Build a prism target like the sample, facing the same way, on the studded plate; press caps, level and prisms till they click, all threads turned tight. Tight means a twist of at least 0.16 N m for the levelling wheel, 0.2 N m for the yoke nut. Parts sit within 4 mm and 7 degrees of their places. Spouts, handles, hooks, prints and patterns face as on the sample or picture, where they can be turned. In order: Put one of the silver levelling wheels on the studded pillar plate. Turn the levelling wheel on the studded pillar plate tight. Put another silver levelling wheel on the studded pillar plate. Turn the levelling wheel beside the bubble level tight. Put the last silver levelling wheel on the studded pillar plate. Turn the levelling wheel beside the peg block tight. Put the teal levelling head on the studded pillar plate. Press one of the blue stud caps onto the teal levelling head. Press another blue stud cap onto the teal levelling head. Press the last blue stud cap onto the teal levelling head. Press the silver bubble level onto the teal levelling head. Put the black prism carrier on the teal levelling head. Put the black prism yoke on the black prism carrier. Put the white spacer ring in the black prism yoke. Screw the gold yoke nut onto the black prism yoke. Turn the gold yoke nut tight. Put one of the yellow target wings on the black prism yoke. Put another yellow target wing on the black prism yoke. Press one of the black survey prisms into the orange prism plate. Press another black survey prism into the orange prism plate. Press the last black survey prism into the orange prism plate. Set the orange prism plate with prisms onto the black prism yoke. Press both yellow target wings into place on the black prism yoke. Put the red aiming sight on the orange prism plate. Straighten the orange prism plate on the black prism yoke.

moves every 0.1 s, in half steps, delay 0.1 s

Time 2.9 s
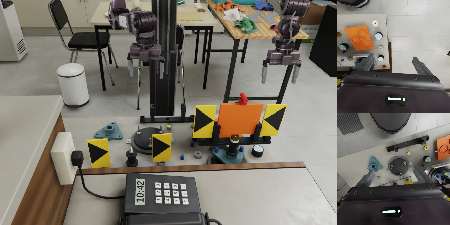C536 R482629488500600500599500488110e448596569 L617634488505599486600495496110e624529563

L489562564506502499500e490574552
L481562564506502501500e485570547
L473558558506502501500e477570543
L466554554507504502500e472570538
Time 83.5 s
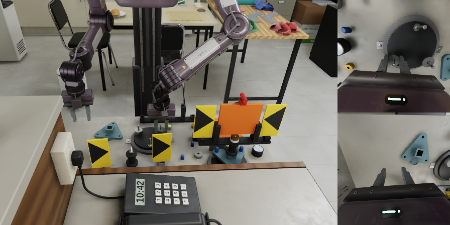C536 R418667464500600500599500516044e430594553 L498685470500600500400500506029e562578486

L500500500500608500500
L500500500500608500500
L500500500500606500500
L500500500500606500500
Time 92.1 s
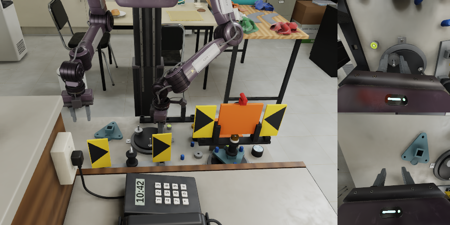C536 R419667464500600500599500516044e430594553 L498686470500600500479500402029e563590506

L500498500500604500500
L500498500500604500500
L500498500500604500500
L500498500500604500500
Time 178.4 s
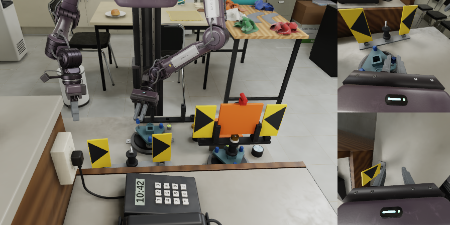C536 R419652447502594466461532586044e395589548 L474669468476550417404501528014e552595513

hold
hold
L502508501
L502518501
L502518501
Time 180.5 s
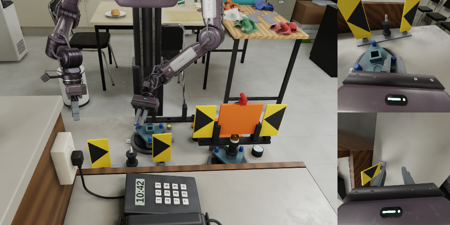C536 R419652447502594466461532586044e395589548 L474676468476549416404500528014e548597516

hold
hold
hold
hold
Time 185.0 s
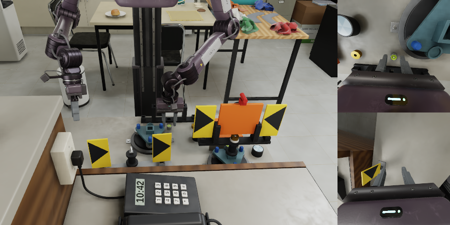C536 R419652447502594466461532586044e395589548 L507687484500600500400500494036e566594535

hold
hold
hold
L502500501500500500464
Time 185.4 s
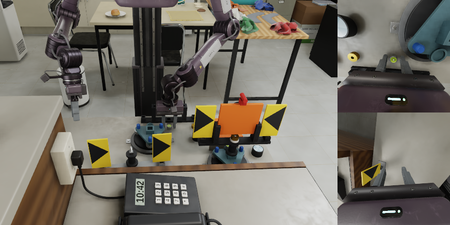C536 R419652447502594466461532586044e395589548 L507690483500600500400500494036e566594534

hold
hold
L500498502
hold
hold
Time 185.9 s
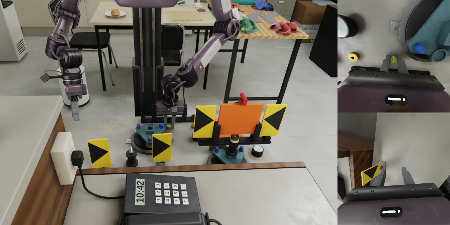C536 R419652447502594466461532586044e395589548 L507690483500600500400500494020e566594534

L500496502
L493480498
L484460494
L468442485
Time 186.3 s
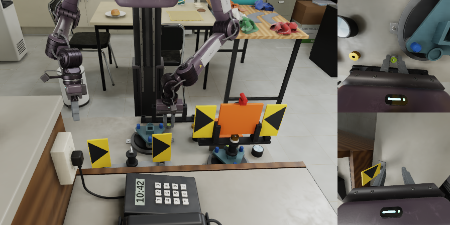C536 R420652447502594466461532586044e395589548 L506686483500600500400500494020e566594535

L454432478
L440430473
L435440470
L442462473
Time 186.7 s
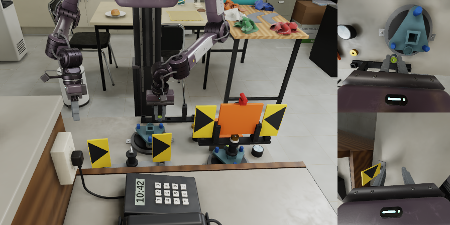C536 R419652447502594466461532586044e395589548 L494672477500600500400500494020e557597536

L453484476
L472504488
L493516498
L502512501
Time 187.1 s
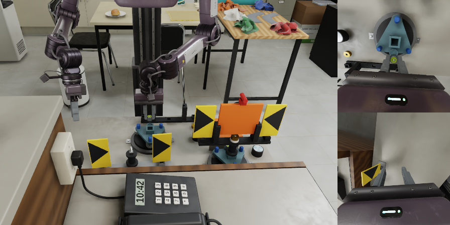C536 R419652447502594466461532586044e395589548 L486670473501600500400501494020e547599532

L505502503499498502500
hold
L500500502500500500500
hold
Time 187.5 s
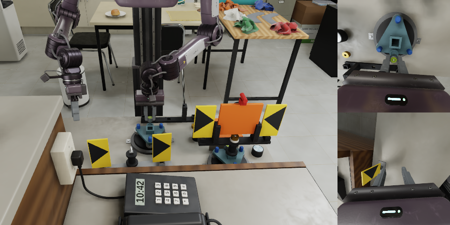C536 R419652447502594466461532586044e395588548 L486671473500600500400500493020e549598531

hold
L502508501e500500502
L502516501
L502520501
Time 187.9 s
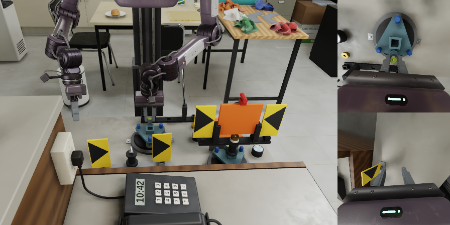C536 R419652447502594466461532586044e395589548 L486672473500600500400500494020e548599531

L502520500
L502516500
L500512502
L500506502
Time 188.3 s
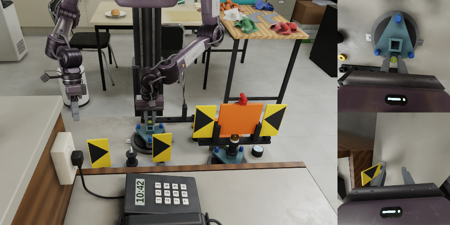C536 R419652447502594466461532586044e395589548 L486677473500600500400500494020e549598529

hold
hold
L502510501
L502518501
L502522501
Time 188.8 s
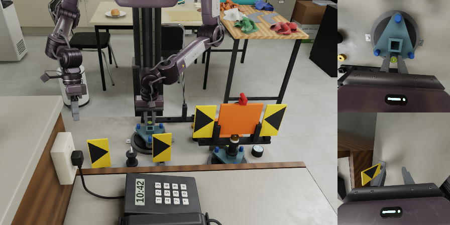C536 R419652447502594466461532586044e395588548 L486677473500600500400500494020e549598528

L502526501
hold
hold
hold
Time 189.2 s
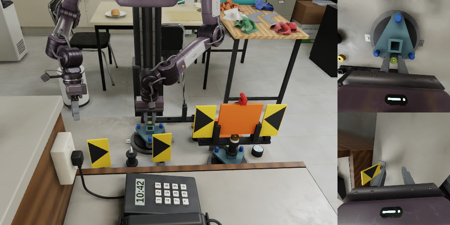C536 R420652447502594466461532586044e395589548 L486678473500600500400500494020e550598527

hold
L500508502
L500498502
L500496502
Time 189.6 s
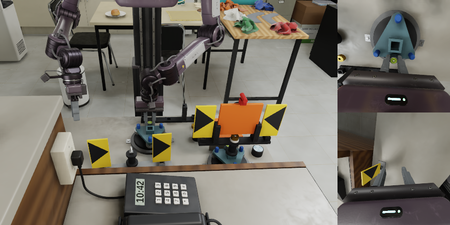C536 R419652447502594466461532586044e395589548 L486678472500600500400500494020e549598527

hold
L503496503
hold
hold
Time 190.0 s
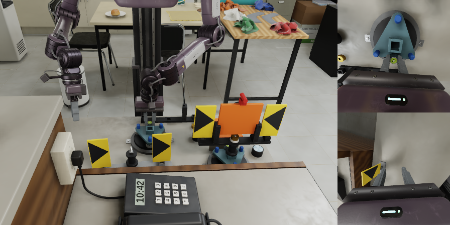C536 R419652447502594466461532586044e395589548 L486678472500600500400500494020e550598527

L500496502500500500512
hold
hold
hold
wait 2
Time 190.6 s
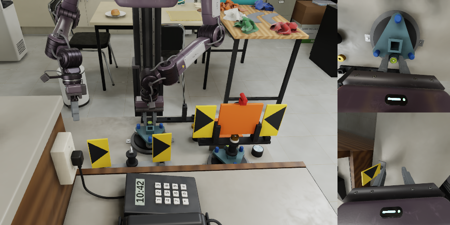C536 R419652447502594466461532586044e395588548 L486677472500600500400500494032e550598527

hold
hold
hold
R521496493502502500486 L505478503498496500500
R543494483504504499500 L513454503498492500500
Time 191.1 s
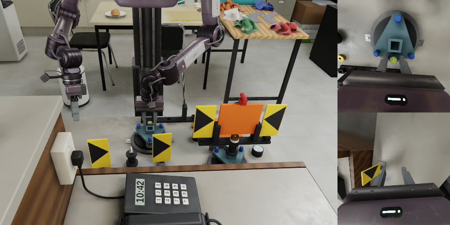C536 R419652447502594466461532586044e395589548 L486677472500600500400500494032e550598528

R566492474508506500500 L540446503496482499500
R579492468514510499500 L564446503492474500500
R586490465516510498500 L581454501490470500500
R590492464516510498500 L583466502490468500500
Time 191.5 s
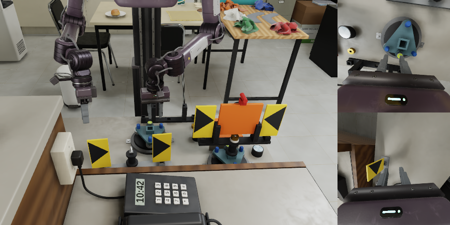C536 R432651441502596473466526590030e406595538 L494666473500600496402499481032e553598537

R588496462516512498500 L579474503490466502500
R586498463518514498500 L575478502490466502500
R584504465518514500500 L575480502490468502500
R584510465516512500500 L573484503490468502500e526476549
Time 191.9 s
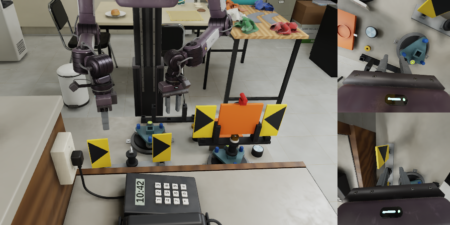C536 R452650433501599486474514596030e423599522 L511660473500599489410495457032e563593549

R576524467514510499500 L570486501491466504500e522474550
R565536472512510499500 L571486503491468504500e519472545
R539540482508508500500 L571488503491468504500e515474544
R517536494504504499500 L570490501489468505500e507476544
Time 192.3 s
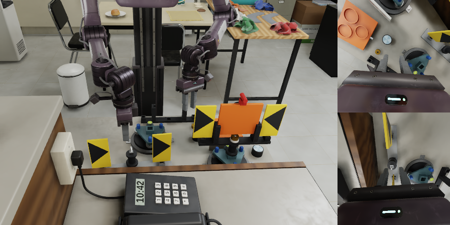C536 R469655425500600498483502598030e431596505 L528656473501598482424489436032e568587560

R502520501 L571488503489468505500e496478544
R497504503 L573488505489468507500e485482541
R497500503500500500500 L577490502490468509500
L581492503490468509500
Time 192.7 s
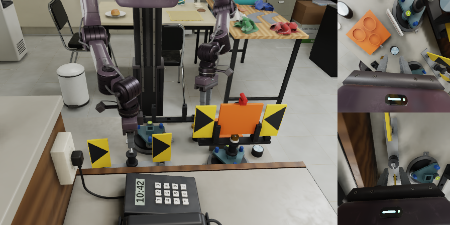C536 R472660424500600500485500599030e432595502 L545654473501597474443479420032e567582571

L585492502492470508500
L585494502491474506500
L568494502493480506500e486504503
L548496503497486503500e489506497
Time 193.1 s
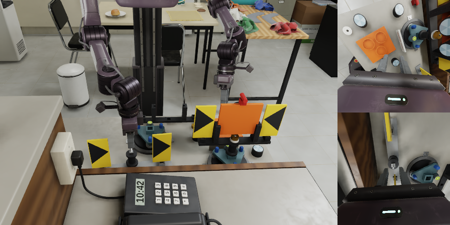C536 R472661424500600500485500599030e432595502 L564653474502594467464470411032e562580576

L523498501498494500500
L504498501
hold
hold
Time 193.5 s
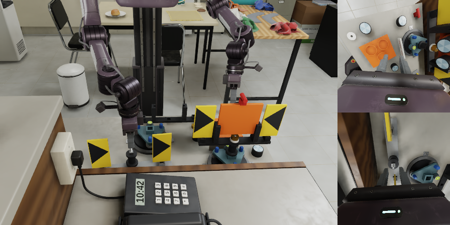C536 R472660424500600500485500599030e432595502 L570652474502594466470468410032e561581576

hold
hold
L496498501
hold
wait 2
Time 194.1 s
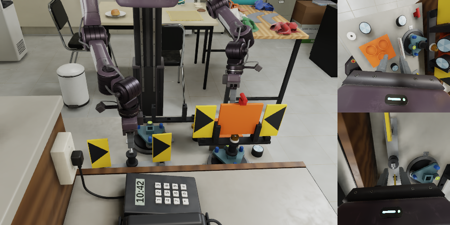C536 R472660424500600500485500599030e432595502 L570652474502594466470468410032e561581576

R498514500500502500500
R498530500500504498500
R498538500
R498538500
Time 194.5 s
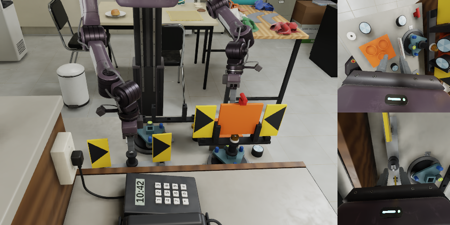C536 R472665424500600500486500599030e431595501 L570652474502594466470468410032e561581576

R498530500
R499522502
R498510500
hold
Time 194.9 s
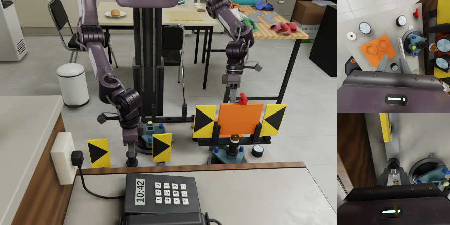C536 R472672424500600500487500599030e430594499 L570652474502594466470468410032e561581576

R499498502
hold
R499498502500500500470
hold
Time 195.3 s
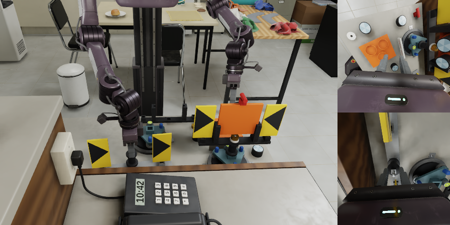C536 R472672424500600500486500599030e430594499 L570652474502594466470468410032e561581576

hold
hold
hold
hold
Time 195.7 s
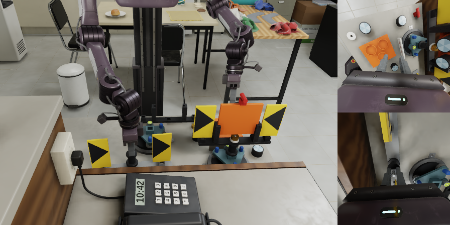C536 R472672424500600500486500599013e430594499 L570652474502594466470468410032e561581576

R498496500
R499482502
R499466506
R504456524498502500500
R511452545
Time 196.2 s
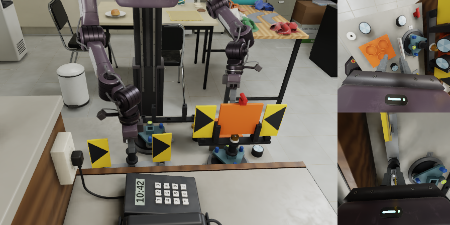C536 R472667424500600500487500599013e430595500 L570652474502594466470468410032e561581576

R518450564498502500500
R523452577498504500500
R529454584498504500500
R529456584500506500500
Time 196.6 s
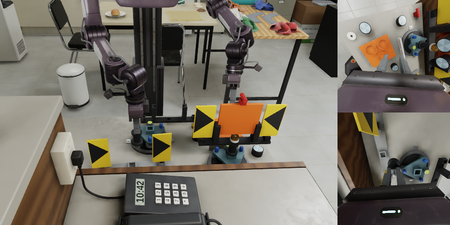C536 R477656439500600498489502599013e430598514 L570652474502594466470468410032e561581576

R531460583502506500500
R532464583504504499500
R528480573
R524496556502502500500
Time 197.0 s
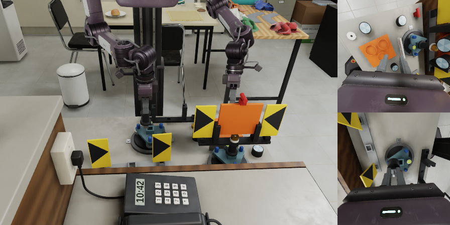C536 R484648457500600499493501600013e430599527 L570652474502594466470468410032e561581576

R513512530502502500500
R504522507
R498516500
R498504500500500500500
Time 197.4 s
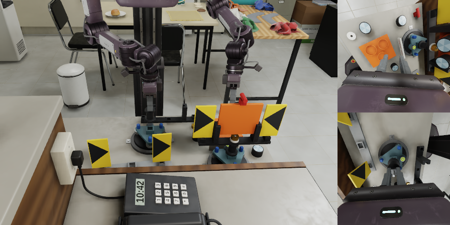C536 R487651463500600500494500600013e428599529 L570652474502594466470468410032e561581576

R499498502
hold
R499498502
R498508500
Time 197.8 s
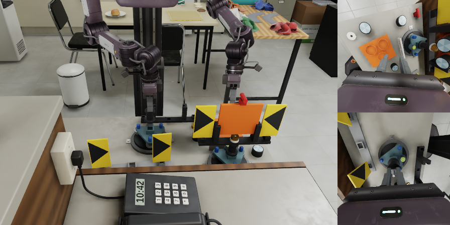C536 R487651463500600500494500600013e428599529 L570652474502594466470468410032e561581576

R498516500
R497518503
R497518503
R499516502500502498500
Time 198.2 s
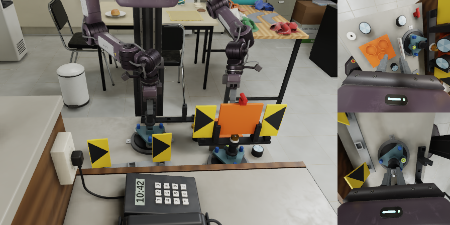C536 R487655463500600500494500600013e427599528 L570652474502594466470468410032e561581576

R499510502
R499504502500500500500
hold
hold
